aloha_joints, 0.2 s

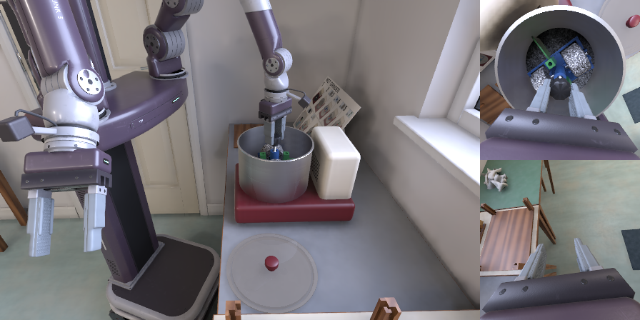R joints 36 -19 59 114 -128 25 -29, 311 -463 349, 31 -63 -71, -90 -44 0, 56. L joints -10 38 12 103 0 26 164, 451 122 238, 1 0 -100, -44 -90 0, 37. Torso joints 775. Base. Camera 613 -611 628, -30 79 -53, 94 34 -2
[-0.169, 0.665, 0.218, 1.802, 0.000, 0.447, 2.859, 0.39, 0.630, -0.330, 1.035, 1.997, -2.235, 0.435, -0.499, 0.59, 0.775, 0.000, 0.000, 0.000]

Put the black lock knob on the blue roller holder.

[-0.168, 0.681, 0.226, 1.795, 0.000, 0.427, 2.858, 0.00, 0.631, -0.331, 1.036, 1.998, -2.236, 0.434, -0.498, 0.59, 0.775, 0.000, 0.000, 0.000]
